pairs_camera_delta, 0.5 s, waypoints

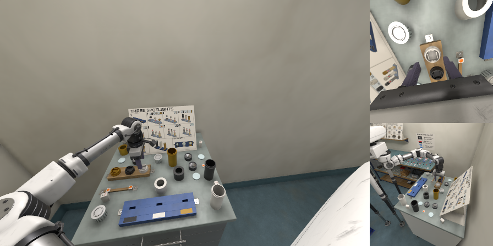R -230 203 648, 0 86 51, 13 51 -85, 58. Base. Camera 1482, 0 -86 -51

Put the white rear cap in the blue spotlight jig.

position x=+5 y=+33 z=+16 | base forward=+0 left=+0 turn_left=+0.0
